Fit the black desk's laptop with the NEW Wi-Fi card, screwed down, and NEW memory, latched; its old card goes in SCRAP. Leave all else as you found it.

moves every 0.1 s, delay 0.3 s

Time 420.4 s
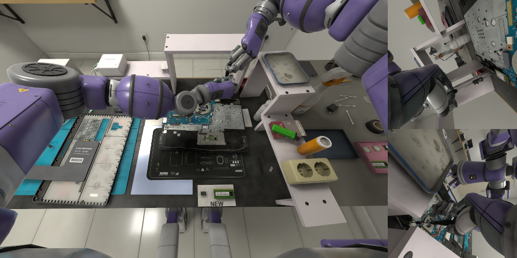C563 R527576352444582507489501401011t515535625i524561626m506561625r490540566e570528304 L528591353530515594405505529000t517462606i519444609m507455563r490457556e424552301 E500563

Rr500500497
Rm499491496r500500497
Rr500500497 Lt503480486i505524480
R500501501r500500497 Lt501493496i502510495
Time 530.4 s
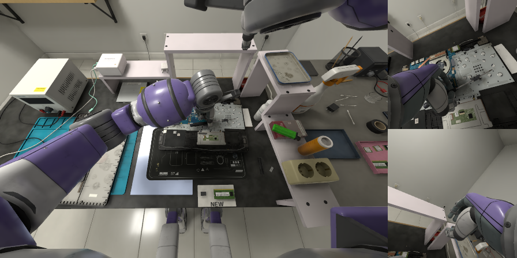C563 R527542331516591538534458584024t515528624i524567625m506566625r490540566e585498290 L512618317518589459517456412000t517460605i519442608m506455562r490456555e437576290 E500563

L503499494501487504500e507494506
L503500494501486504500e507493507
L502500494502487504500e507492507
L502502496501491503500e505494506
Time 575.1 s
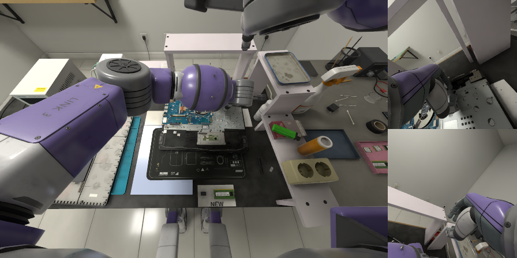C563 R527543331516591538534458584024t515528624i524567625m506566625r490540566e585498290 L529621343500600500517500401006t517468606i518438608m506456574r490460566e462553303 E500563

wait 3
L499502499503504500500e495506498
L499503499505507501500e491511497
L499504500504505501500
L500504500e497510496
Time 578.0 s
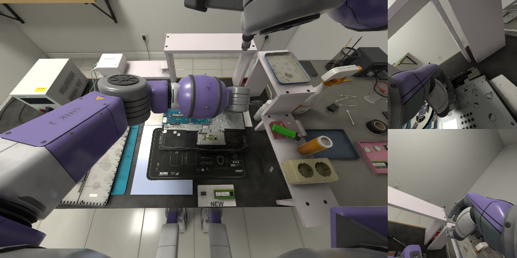C563 R527543331516591538534458584024t515528624i524567625m506566625r490540566e585498290 L529623344500600506510506401000t518462606i519448607m506456571r490460564e459559301 E500563

hold
L500501499m500500497r500499498
L500499499e499504498
L500496500e498505498
L499493500m500500499r500499498e498504499
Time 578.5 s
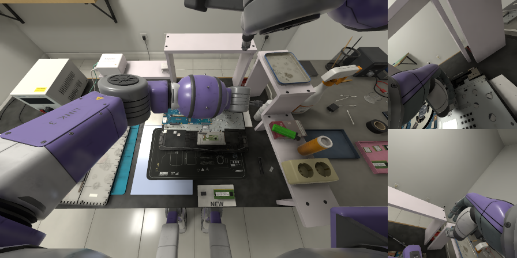C563 R527543331516591538534458584024t515528624i524567625m506566625r490540566e585498290 L529623344500600506510506401000t518462606i519448607m506456567r490460560e459559301 E500563

L499494500e498502499
hold
hold
hold
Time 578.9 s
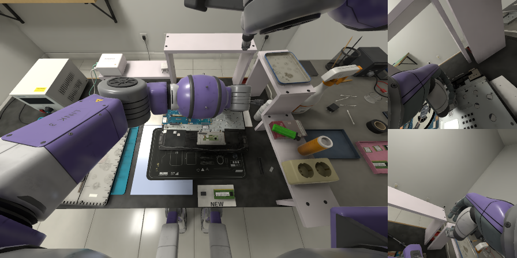C563 R527542331516591538534458584024t515528624i524567625m506566625r490540566e585498290 L529621343499600505510505401000t518462606i519448608m507456565r490458558e458560300 E500563

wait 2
L499498501500502500500
L498496502500505500500
L495494505500509500500
L493494508500511500500
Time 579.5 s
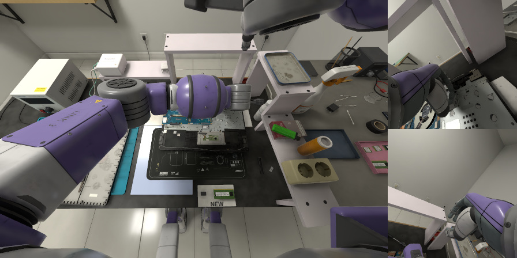C563 R527543331516591538534458584024t515528624i524567625m506566625r490540566e585498290 L529621343499600505510505401000t518462606i519448608m507456565r490458557e458561300 E500563

L489496516499510500500
L487498523499509500500
L485500527499508500500
L484501528499507499500e488492504
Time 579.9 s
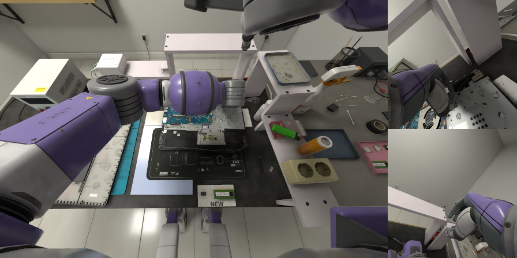C563 R527543331516591538534458584024t515528624i524567625m506566625r490540566e585498290 L527619345500600506498506400000t518462606i519448608m507456565r490458557e453559301 E500563

L484501529500507499500
L486501526500507500500
L490504518
L495507509500502500500
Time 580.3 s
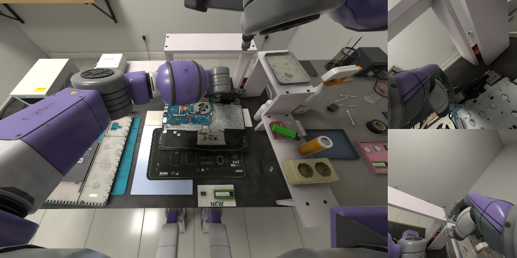C563 R527543331516591538534458584024t515528624i524567625m506566625r490540566e585498290 L521619356500600504486504401000t518462606i519448608m507456565r490458557e447556303 E500563

L499508503
L500506501
L500503500
hold
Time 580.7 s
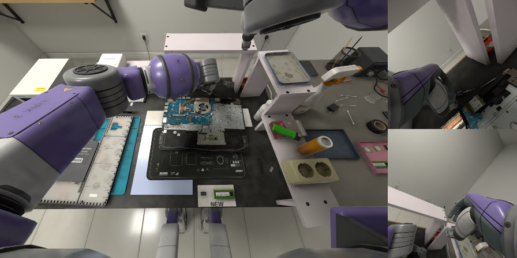C563 R527542331516591538534458584024t515528624i524567625m506566625r490540566e585498290 L516620364501600503479503402000t518462606i519448608m507456565r490458557e446555303 E500563

hold
hold
hold
L500501500t500498499i500502499
Lt499500500i500501500
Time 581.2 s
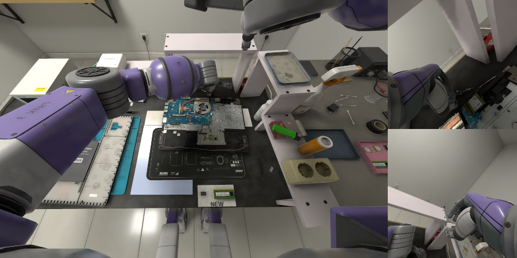C563 R527542331516591538534458584024t515528624i524567625m506566625r490540566e585498290 L516622365501600504479504402000t518462606i519448608m507456565r490458557e446556303 E500563

L500501500t500501500i500499500
Lt500502500i500498500
Lt501504500i500495500m500500501r500500501
Lt500506501i499491500m500501505r500501505
Lt500504500m500500506r500501505
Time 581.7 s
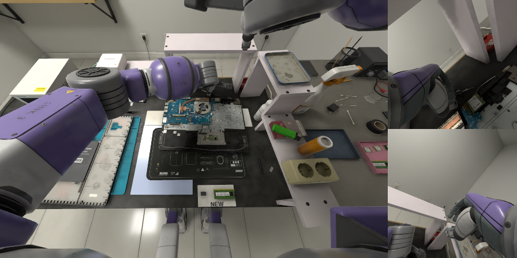C563 R527542331516591538534458584024t515528624i524567625m506566625r490540566e585498290 L516622365501600504479504402000t517462606i519448608m507456565r490458557e446556303 E500563

Lm500500506r500501506
Lm500500505r500501504
Lr500501503
Lr500500502
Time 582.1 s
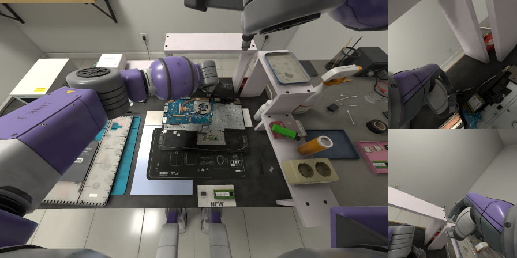C563 R527542331516591538534458584024t515528624i524567625m506566625r490540566e585498290 L516622365501600504479504402005t518468606i518439608m507456570r490459562e446556303 E500563

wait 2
L501497499
L502495497
L505493493
L509492488500499500500
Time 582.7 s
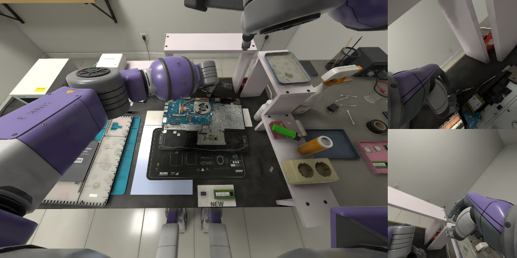C563 R527542331516591538534458584024t515528624i524567625m506566625r490540566e585498290 L516622365501600504479504402005t518468606i518438608m507457574r490460566e446556303 E500563

L516494481500498500500
L521497476500497500500e512501500
L523500474500496500500e516501499
L523501476500497500500
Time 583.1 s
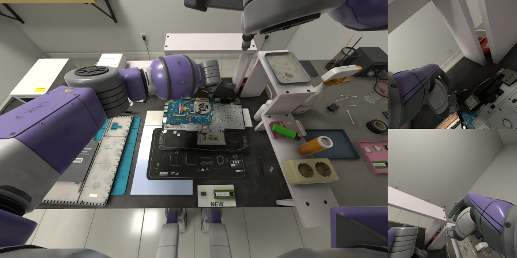C563 R527542331516591538534458584024t515528624i524567625m506566625r490540566e585498290 L519619362501600504479504402005t518468606i518438608m507457574r490459566e446555303 E500563

L517504481499498500500
L510507489
L505507495500499500500
L501506498
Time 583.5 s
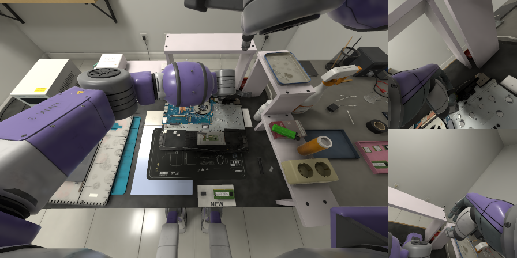C563 R527543331516591538534458584024t515528624i524567625m506566625r490540566e585498290 L527619352501600504484504401005t518468606i518438608m507457574r490459566e452557303 E500563

hold
hold
hold
hold
